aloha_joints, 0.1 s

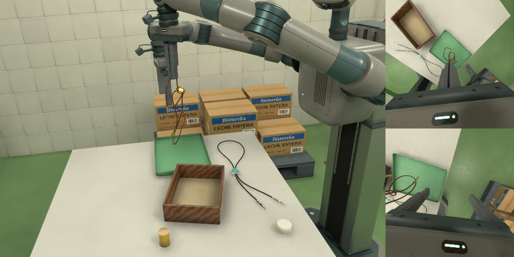R joints 104 36 -89 87 -79 100 -128, 660 -229 185, 0 0 -100, 0 -100 0, 128. L joints 120 0 -98 55 -61 101 -85, 658 -49 323, 0 0 -100, 64 -77 0, 3. Torso joints 639. Camera 882 1046 651, -22 -87 -43, -96 27 -5
[2.099, -0.003, -1.718, 0.953, -1.057, 1.760, -1.479, 0.02, 1.814, 0.633, -1.550, 1.515, -1.385, 1.744, -2.241, 1.00, 0.639]

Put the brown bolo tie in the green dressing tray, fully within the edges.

[2.099, 0.002, -1.717, 0.960, -1.057, 1.760, -1.477, 0.00, 1.815, 0.632, -1.549, 1.517, -1.384, 1.745, -2.237, 1.00, 0.639]
